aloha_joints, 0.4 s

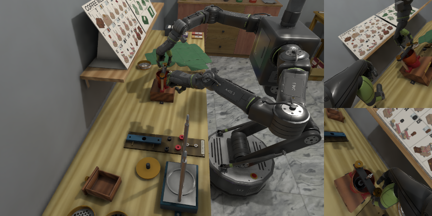R joints 93 26 -92 85 72 -62 39, 584 -50 188, -5 -2 -100, 91 41 -6, 22, tips 15 21 124, 15 73 126, 7 43 74, -10 40 64, -21 38 58. L joints 75 74 -82 123 42 -28 46, 510 212 218, 44 -24 -87, -76 41 -50, 12, tips 17 -27 106, 18 -66 108, 6 -44 74, -10 -40 66, -22 -39 60. Torso joints 360. Base. Camera 448 977 760, 11 -74 -66, -99 -14 0
[1.314, 1.299, -1.429, 2.144, 0.725, -0.486, 0.809, 0.13, 0.017, -0.027, 0.106, 0.018, -0.066, 0.108, 0.006, -0.044, 0.074, -0.010, -0.040, 0.066, -0.022, -0.039, 0.060, 1.620, 0.459, -1.607, 1.475, 1.263, -1.077, 0.681, 0.23, 0.015, 0.021, 0.124, 0.015, 0.073, 0.126, 0.007, 0.043, 0.074, -0.010, 0.040, 0.064, -0.021, 0.038, 0.058, 0.360, 0.000, 0.000, 0.000]

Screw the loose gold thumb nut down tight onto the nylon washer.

[1.314, 1.295, -1.428, 2.144, 0.723, -0.490, 0.811, 0.13, 0.017, -0.027, 0.106, 0.018, -0.066, 0.108, 0.006, -0.044, 0.074, -0.010, -0.041, 0.065, -0.021, -0.040, 0.060, 1.596, 0.368, -1.578, 1.264, 1.306, -1.052, 0.547, 0.23, 0.015, 0.021, 0.124, 0.016, 0.073, 0.126, 0.007, 0.044, 0.074, -0.010, 0.040, 0.066, -0.021, 0.038, 0.059, 0.360, 0.000, 0.000, 0.000]
